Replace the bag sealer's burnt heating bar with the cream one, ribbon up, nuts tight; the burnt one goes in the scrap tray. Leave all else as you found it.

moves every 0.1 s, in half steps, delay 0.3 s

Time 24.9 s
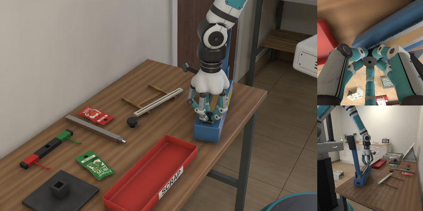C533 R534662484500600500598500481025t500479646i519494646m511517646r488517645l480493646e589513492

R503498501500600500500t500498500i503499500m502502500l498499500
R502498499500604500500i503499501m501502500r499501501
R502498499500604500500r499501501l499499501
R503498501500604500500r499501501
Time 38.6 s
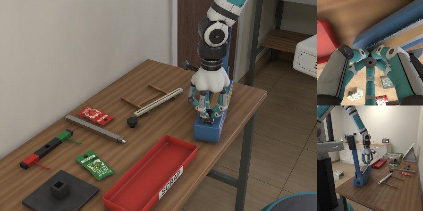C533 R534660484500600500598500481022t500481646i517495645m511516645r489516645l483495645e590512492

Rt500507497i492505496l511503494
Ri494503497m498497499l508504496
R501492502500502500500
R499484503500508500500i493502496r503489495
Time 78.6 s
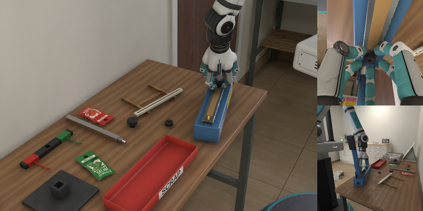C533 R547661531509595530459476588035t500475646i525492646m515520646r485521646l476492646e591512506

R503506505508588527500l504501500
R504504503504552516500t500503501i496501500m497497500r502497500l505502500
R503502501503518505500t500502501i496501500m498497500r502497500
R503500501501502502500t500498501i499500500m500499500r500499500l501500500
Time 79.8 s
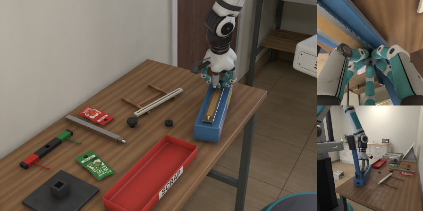C533 R548662531509595530526469592023t500481645i517495644m511517645r488516645l483494645e590512507

R503500501491402468500
R504500500491402468500
R503500501491402468500t500506497i496500499m499491497l510506494
R503500501491402468500
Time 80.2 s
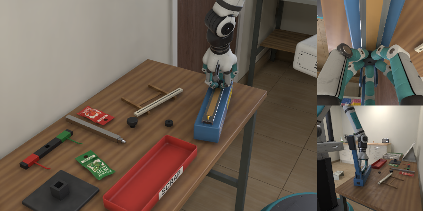C533 R548662531509595530460476588023t500481645i516495643m509516645r488515645l482493646e590512507

R503500501491402468500
R503502501491402468500t500507496i496500499m500493498r505495497
R503502501491402468500
R504502500491402468500
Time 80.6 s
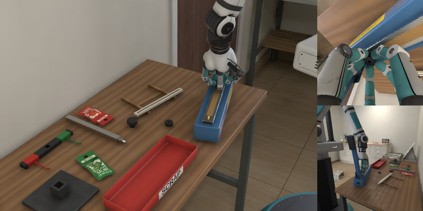C533 R548662531509595530404499530021t500481645i516494644m510515644r488515645l482493646e590512507

R504504500491402468500i495503497m500496499r503496498l509504494
R504504500491402468500
R504504500491402468500
R503504501491402468500i493503496r502497499l509504496
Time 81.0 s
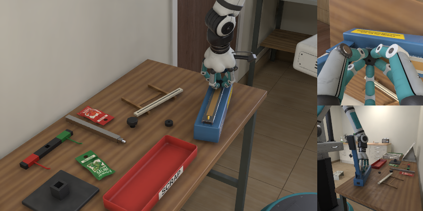C533 R548662531508595530408519466021t500480645i517492645m511513644r489514644l483494645e590512507

R504504500491404468500t500501500i494504496m496496498r503497498l506504497
R505504502494430478500t500498501i495503497m497498498r502499499l504503498
R505504502497470490500t500494502i500501499m501502500r498503501l498502500
R504502500t500490504i505499501m504506502r495507503l493500502
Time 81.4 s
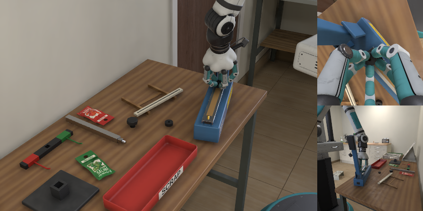C533 R547661531509595530469531410017t500485643i518493645m511514644r490513643l484492644e590512506

R503500501t500490504i506499502m505507503r495508504l491500502
R502496499503530510500t500491503i506499502l492500502
R501492497507572524500t500496501i503499501m502503501r498503501l496500501
R503494496508596530500t500499500m501501500l499500500
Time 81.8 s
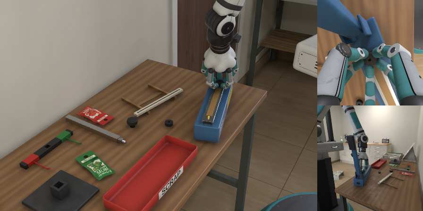C533 R548662531509595530492530405027t500478645i521493645m512517645r487517645l480492646e590512506

R503496498508598530500
R502498499509598532500t500501500
R502498499510598531500t500501500
R502498499509598529500
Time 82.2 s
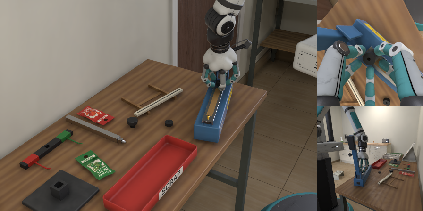C533 R548661531509595530440529425037t500473647i525492647m515521647r485521647l475492647e591512506

R503498501508598530500
R503498501509596532500
R503498501509596532500
R502498499509598532500
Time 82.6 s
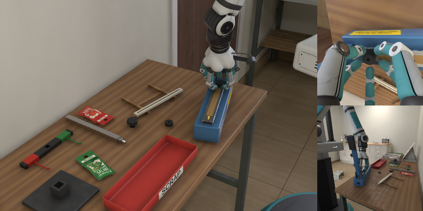C533 R547661531509595530402513488036t500474647i525492647m515521647r484521647l475492647e591512506

R503498501509598532500
R503498501508596530500
R503498501508596530500
R502500499509598532500
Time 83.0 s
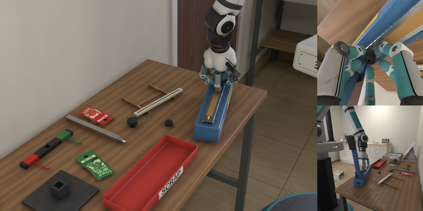C533 R547661531509595530419489558036t500474647i525492647m515521647r484521647l475492647e591512506

R503500498510598531500t500501500i499501500m500499500
R504502500509598529500t500505500i495502500m498497500r503497500l504501500
R503506505509596532500t500505500m497496500r503496500l505501500
R503506505508578526500t500505500i494502500m497496500r503496500
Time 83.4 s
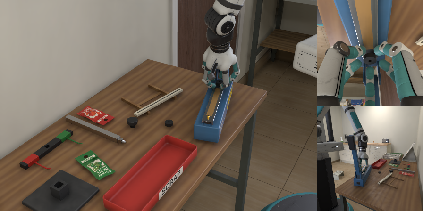C533 R547661531509595530483472594036t500474647i525492647m515521647r484521647l475492647e591512506

R504502503502540512500t500503501m497496500r503496500l505502500
R503500501499492498500t500501499i495501497m498497498r502497498l504502498
R503500501495442482500t500503498i491503495m495493496r504494496l507503496
R503502501493410472500t500506496i488504493m494491494r507491494l510503494
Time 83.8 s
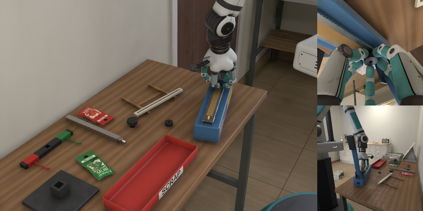C533 R548662531509595530546470583025t500482646i520494647m513518647r487518647l480493647e590512506

R503500501492400470500i490503495r507492495l508503495
R503498501491400468500r508493495
R503498501491402468500m497491496l509504495
R503498501491402468500i492502496r509494495
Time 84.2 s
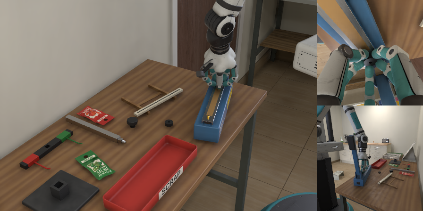C533 R548662531509595530510470595022t500482645i518495646m511517646r487515646l482494646e590512507

R503498501491402468500m499492497r510494495
R503500501491402468500
R503500501492402470500t500506497i492501497r510495495
R503502501492402470500
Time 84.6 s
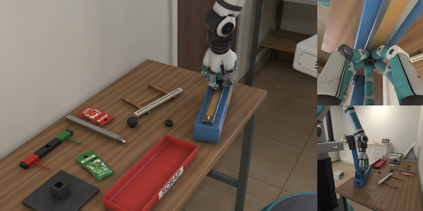C533 R548662531509595530430485569021t500482645i517495645m509516645r486515646l481493646e590512507

R503502501491404468500
R503502501491404468500t500507496i491502496m500495499r510496496l509502495
R503502501491402468500
R503502501491402468500
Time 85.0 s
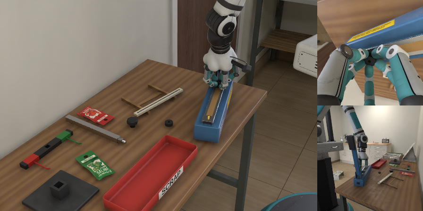C533 R548662531508595530400507504021t500481646i517494646m510514644r487514645l482494645e590512506

R504504500491402468500t499509495m499497499r508498496l507502496
R504504500491402468500i489503494r507498497l507501497
R504504500491402468500
R504504500493412472500t500505497i491502495m498498499r504499499l505501498
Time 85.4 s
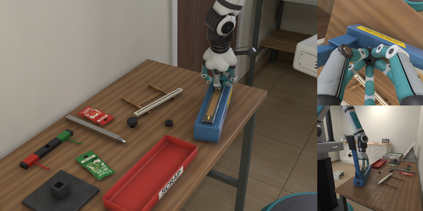C533 R548661531508595529421524443020t500481646i518493646m511513644r489514645l483494645e590512507

R504502500497448483500t500501500i497500499m499499500r501500500l501501500
R504502500499482494500t500497502i500499500m500499500r500500501l499500500
R503500498t500496502m500500499r499501501
R503498498501510502500t500496501i500500499r499502500l499500500
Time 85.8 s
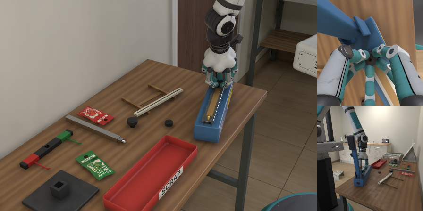C533 R547661531508595530484531406018t500484644i519493647m512514644r490513643l484494644e590512507

R503498498503548514500t500496501i500500499m501501499l499500500
R503496496506586527500t500495500i503499499m502503500r498504500l497500500
R502496499509598532500t500497500i503499500m502502500r499502500l497499499
R502496499510598531500m501501500l497499499
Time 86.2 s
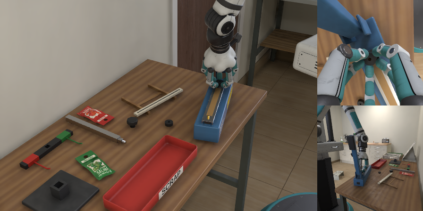C533 R548661531509595530485531406022t500481645i520492647m512514644r488514644l482493645e591512506

R502498499509598532500t500498501i503499500m501502501r499501501l498499501
R502498499509598532500t500498501i502500500m501503502r499503502l498499502
R503498501508598530500t500498501m501504502r498504502l498500502
R503498501508598530500t500498500l498500501
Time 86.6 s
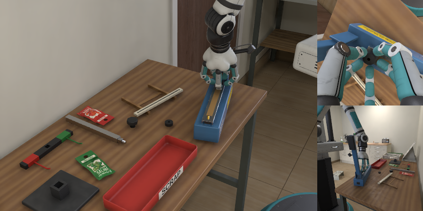C533 R548661531509595530421525444027t500477645i523492646m514516644r487516644l479493644e591512506

R503498501508598530500m501502501r499502501
R502498499510596531500t500499500
R502498499510596531500m500501501
R504500500509598532500
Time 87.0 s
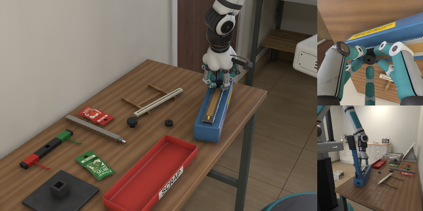C533 R548661531509595530401505514034t500475646i524492646m515519646r485520646l476492646e591512506

R503498501509598532500m500501500
R503498501508596530500
R502498499508596530500
R503500501509598532500t500501500i499501500m499498500r501499500l501500500
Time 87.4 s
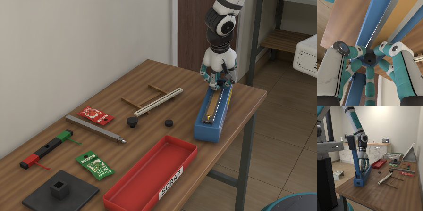C533 R548661531509595530431484570035t500474646i524492646m515521647r485521646l476492646e591512506

R504504503509598532500t500504500i496502500m497496500r503496500l504501500
R505506504509594529500
R504504503506564519500t500504500i496501500m497496500r503496500l504501500
R503502501502526508500t500503501i496501500m498497500r502497500l504501500
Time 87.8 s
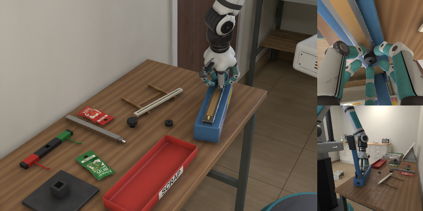C533 R548661531509595530510470595034t500475646i524492646m515520647r485520646l476492646e591512506

Rt500499500i497501499m498498499r502498499l502501499
Rt500502499i494502497m495494496r504494496l505502497
R503500501500496500500t500505496i490503494m492490493r507490493l509503494
R503500501497466490500r506491494
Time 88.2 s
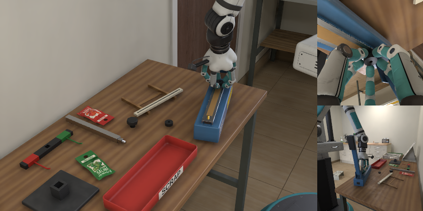C533 R548662531509595529548470582025t500480646i519494647m513517647r488517647l481494646e590512507

R502500499494426478500i492503495l507503496
R502498499493406472500t500505498m494491495
R502498499492402470500i493501496m495491495r507493495
R503498498490404469500i494501497m496491495r508493495l507505496
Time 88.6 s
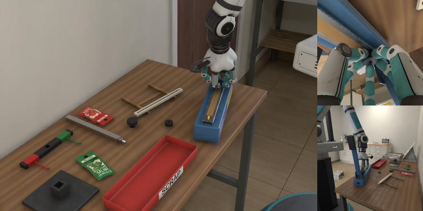C533 R548662532509595530531469590023t500481645i517495645m511516646r488515645l483493644e590512507

R503498498491404468500i494500498
R504498500491402468500m497491496r509493495l508506495
R504500500491402468500r509494495
R504500500491404468500i494499498m498492497
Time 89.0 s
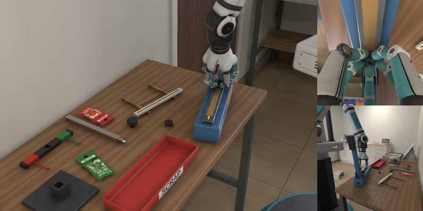C533 R548662532508595530457477587022t500481645i517495644m510516645r487515646l482493645e590512507

R504500500491402468500
R503502501491402468500t500506497m499493498
R504502500491404468500
R504502500491404468500m499495499r507495496l507504496
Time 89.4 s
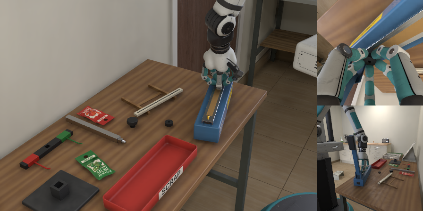C533 R548662531508595530406497535022t500480645i517494644m510515644r488514645l482494645e590512507

R504504500491402468500i494502497r506495496
R504504500491402468500t500508496m499496499l506502497
R504504500491402468500t500507496i495503497m500497500r504496498l505502498
R505506502491402468500t500504498i497502499m501500501r502499500l502501500
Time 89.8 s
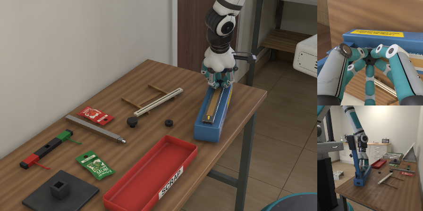C533 R547661531508595530409520463021t500479646i517492645m511513644r490514645l483495644e590512507

R505506502491402468500t500499500i496503498m497498499r502498499
R505506502492422474500i496503497r501499499l500502500
R505504502497460486500t500495502i499501499m500501500r499502501l497501502
Rt500493503i504499500m504505501r496507502l492501503
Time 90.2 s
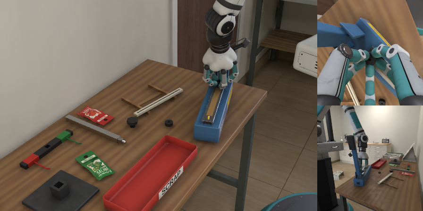C533 R547661531508595530465531412018t500484643i519493646m511514645r490513644l484493643e591512506

R504502500t500492503i505498501m505506502r496508503l491500504
R502498499501520506500i506498501r496507502l490500503
R501494497505560520500i503498501
R501492497508590530500t500499500i501499500m501501500l498500500
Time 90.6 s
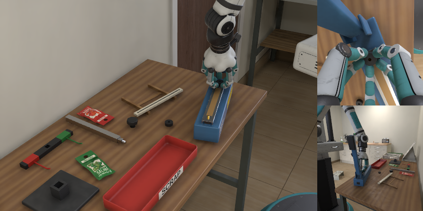C533 R548661531509595530492531405026t500478646i521494646m512517645r488516645l481492645e591512506

R503496498509598532500
R503498501508598530500l501500500
R503498501508598530500
R502498499508598530500
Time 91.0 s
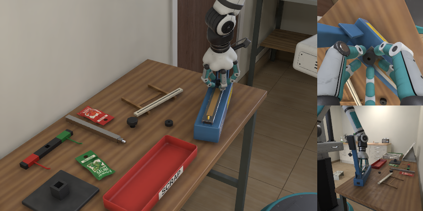C533 R547660531508595530445529422036t500474647i525492647m515521647r485521647l474492647e591511506

R502498499508598530500
R503498501510598531500
R503498501510596531500
R502498499509596532500
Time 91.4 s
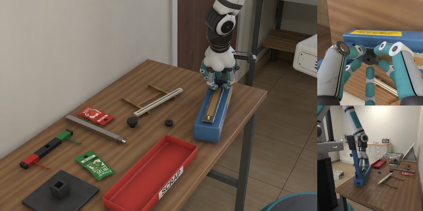C533 R548661531509595530405517474036t500474647i524492646m515521646r485521647l475492647e591511506

R502498499509598532500
R503498501508598530500
R503500501508596530500
R503500501509596532500
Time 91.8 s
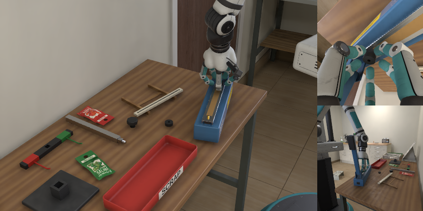C533 R547660531509595530411494545037t500474647i524492646m515521646r485522647l475492647e591511506

R503498498509598532500
R503500501509598532500t500504500i497501500m498498500r502497500l503501500
R504504503508598530500t500505500i496502500m497496500r503495500l505502500
R505506504508588527500t500505500i496502500
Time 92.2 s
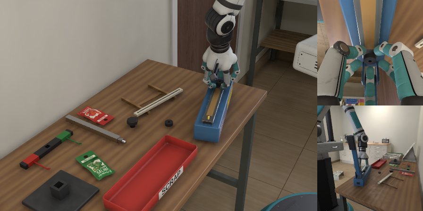C533 R548661531509595530477473593037t500474647i524492646m515521646r485522647l475492647e591512506

R504504503505552518500t500505500i495502500m497496500r503495500l505502500
R503502501501506502500t500502499i497501498m498497498r503497498l504501498
R503500501497454486500t500504498i493502496m496494496r505493496l507502496
R503500501492416474500t500507496i490503494m493490494r508490493l510503494
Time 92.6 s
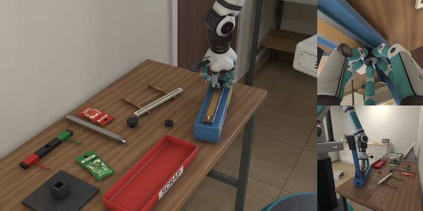C533 R548662531509595530541469586028t500479646i521493647m513518647r487518647l479493647e590512506

R503500501492402470500
R503498501491402468500i492502497m495491495
R503498501491402468500i494502498
R503498501491402468500r509492494l509504495
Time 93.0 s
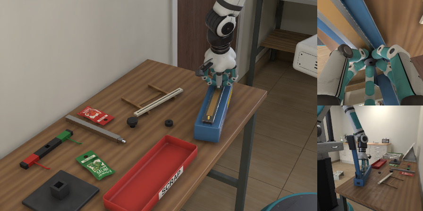C533 R548662531508595530505470595023t500482646i517494645m511517645r487516646l483494645e590512507

R502498499491402468500m497492497r510492494
R502500499491402468500
R503500501492402470500
R503500501492402470500m499493498l511505494
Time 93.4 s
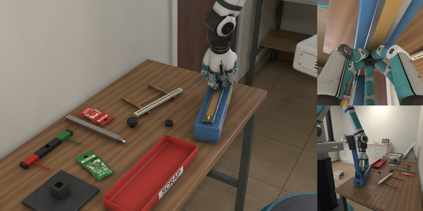C533 R548662531509595530434483573022t500481646i517494644m509516644r486515646l482493646e590512507

R503500501491404468500
R503502501491404468500
R503502501491402468500t500508496m499495499r510494494l510505494
R504502500491402468500
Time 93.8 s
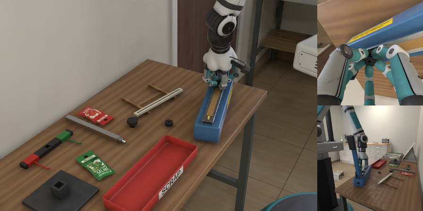C533 R548661531508595530401505509021t500481646i517494645m509514644r487515646l482494646e591512507

R504502500493402467500
R504502500494402469500i492504495m498497499r508495496l509504494
R504504500492402470500
R504504500492406470500t500507496i492503495r506497498l508503496
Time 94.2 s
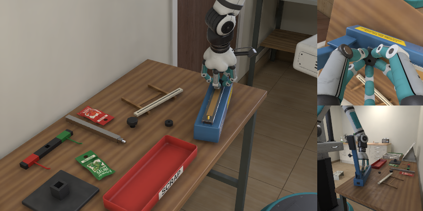C533 R548661532508595529424525440020t500481646i518493646m511514644r488514645l483494645e591512507

R504502500494436478500t500503498i496501498m499499499r502499499l503501499
R504502500499474489500t500499500i499500500m499500500r499500500l499500501
R503500498i500501500m500500499r499501501
R503498498500504500500t500499500i500500499l499500500
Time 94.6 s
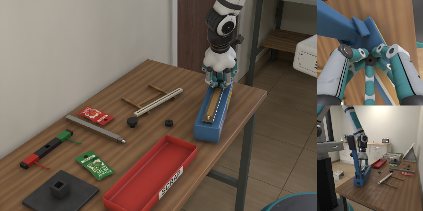C533 R547661531508595530486531406020t500481646i519492646m512514645r489513644l484494644e591512507

R503496498502536512500t500499500i501500499m501501500r500502500l499500500
R503494496507576524500t500498500i502500499m502502500r499503500l498500499
R503494496509596529500t500496500i504499500m502503500r498504499l496499499
R502496499510598531500t500497500i503499500m501502500r499502500
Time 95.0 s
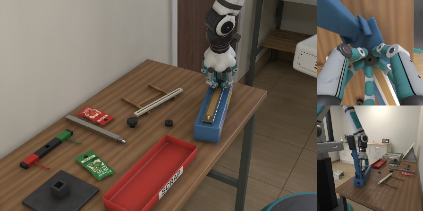C533 R548661531509595530488531406023t500479646i520492647m512514644r488514645l481493646e591512506

R502498499509598532500t500498500l498499500
R503498501509598532500t500498500i501500500m501502501r499502501l498499501
R503498501509598532500m501503502r499503502l498499502
R502498499508596530500i501501501
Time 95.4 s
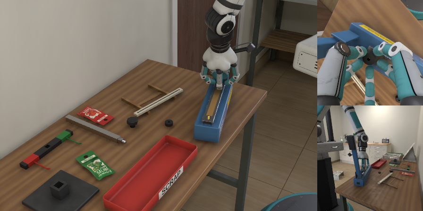C533 R548660531509595530431528433029t500476646i523491646m513517644r486517644l478493645e591511506

R502498499508596530500m501503501r499502501
R503498501509598532500
R503500501509598532500
R503498501508598530500
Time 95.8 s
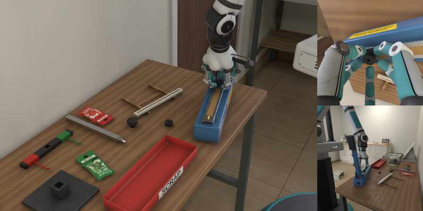C533 R548660531509595530401507508034t500474646i524492647m514519646r486520646l476492646e591511506

R502498499508598530500m500500501r500501501
R502498499510596531500
R503498501510596531500
R503498501509598532500i498501500m499499500r501499500l501501500
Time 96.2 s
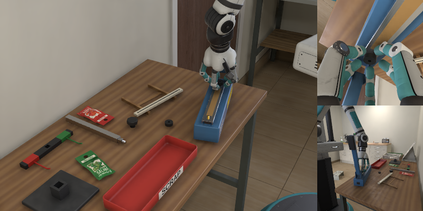C533 R548660531509595529433484573035t500474646i525492647m515521646r485520646l476492647e591511506

R504502503509598532500t500504501i495502500m497496500r503496500l504502500
R504506503508596530500i494502500m497495500r503495500l505502500
R504506503507574524500t500505500i494502499m497495499r503495499l505502500
R504502503504536511500t500502499i497501499m499498499r501498499l502500499
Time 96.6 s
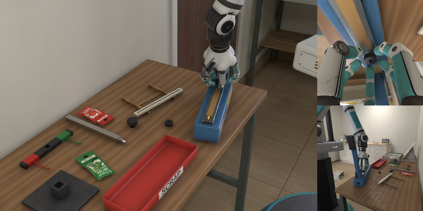C533 R547660531509595530504470595035t500474646i524492647m515521647r485521647l476492647e591511506

Rt500503498i494502497m496495497r504495497l505502497
Rt500506497i490503495m493492495r506491495l509503495
R502500499500500500500t500507497i488504494m491490494r507490494l511503495
R502500499497478495500l510503495
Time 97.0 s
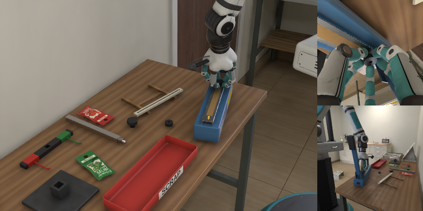C533 R548662531509595530548470583026t500479646i519494647m513516647r488517647l481494646e590512507

R503498498495440482500t500505498i491503495m493492495r506492495l508503496
R504498500492412473500t500505497i490502494m493491494r507491494l509504495
R504500500491402468500r508491494l509505495
R503500498491402468500
R503498498491402468500i491501496
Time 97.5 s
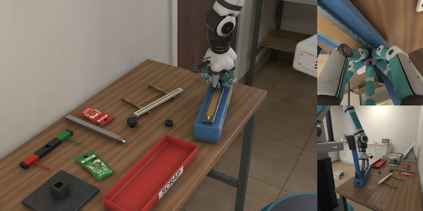C533 R548662532508595530528469591022t500481645i517495646m512515646r488515646l482493645e590512507

R504498500491402468500m495491496r510492494l510506494
R504498500491402468500
R504500500491402468500i492500497m497492497l511508493
R503500501491404468500
